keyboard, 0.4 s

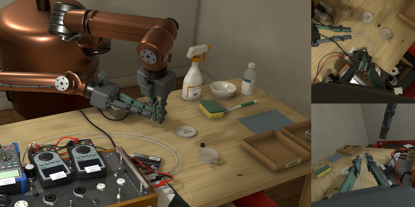R 25 724 1319, 93 17 -31, -32 0 -95, 18. L 57 675 1207, 11 94 33, 80 12 -59, 5. Camera 1659, 3 47 88, 100 -7 0

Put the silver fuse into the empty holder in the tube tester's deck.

R> a5 r1 w1 L> a45 f5 s62 k2 e16 l2 x5
